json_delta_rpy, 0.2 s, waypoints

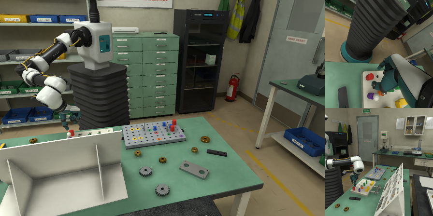R 317 -467 81, 1 0 -100, -31 95 0, 26, tips 15 18 124, 15 75 126, 6 44 74, -10 40 66, -21 39 59. Base. Camera 1183 -925 624, -51 74 -45, 82 58 3

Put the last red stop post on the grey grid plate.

{"arm": {"position": {"x": -3.8, "y": -5.1, "z": -8.0}, "rotation": {"roll": -0.2, "pitch": 0.4, "yaw": 2.5}, "thumb": {"thumb_x": 0.0, "thumb_y": 0.1, "thumb_z": 0.0}, "index": {"index_x": 0.0, "index_y": -0.2, "index_z": 0.0}, "middle": {"middle_x": 0.5, "middle_y": 0.0, "middle_z": 0.3}, "ring": {"ring_x": 0.0, "ring_y": -0.1, "ring_z": 0.0}, "little": {"little_x": 0.2, "little_y": 0.0, "little_z": 0.0}}, "base": {"forward": 0.1, "left": 0.2, "turn_left": 0.0}}
